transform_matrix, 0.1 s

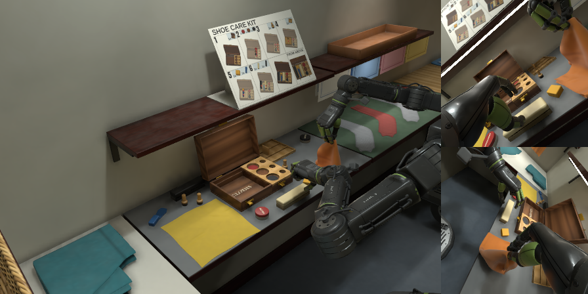R 500 8 163, -1 -12 -99, 17 98 -12, 0, tips 15 37 126, 23 49 125, 8 48 126, -10 43 56, -22 42 51. L 466 219 91, 49 -8 -87, -86 12 -50, 52, tips 15 -13 124, 24 -80 125, 6 -80 125, -10 -40 66, -21 -39 60. Base. Camera -309 1176 913, 69 -54 -48, -64 -77 -6
right matrix: -0.985 0.173 -0.007 0.500 0.172 0.978 -0.117 0.008 -0.013 -0.116 -0.993 0.163; gripper: 0.000; thumb: 0.015 0.037 0.126; index: 0.023 0.049 0.125; middle: 0.008 0.048 0.126; ring: -0.010 0.043 0.056; little: -0.022 0.042 0.051
left matrix: -0.142 -0.860 0.491 0.466 -0.990 0.118 -0.080 0.219 0.011 -0.497 -0.867 0.091; gripper: 0.052; thumb: 0.015 -0.013 0.124; index: 0.024 -0.080 0.125; middle: 0.006 -0.080 0.125; ring: -0.010 -0.040 0.066; little: -0.021 -0.039 0.060
base: 0.000 0.000 0.000

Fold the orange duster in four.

right matrix: -0.961 0.276 0.003 0.499 0.275 0.961 -0.040 0.012 -0.014 -0.037 -0.999 0.180; thumb: 0.017 0.059 0.118; index: 0.021 0.040 0.122; middle: 0.006 0.038 0.121
left matrix: -0.142 -0.860 0.491 0.466 -0.990 0.118 -0.079 0.219 0.010 -0.497 -0.867 0.091; thumb: 0.015 -0.014 0.124; little: -0.021 -0.039 0.059
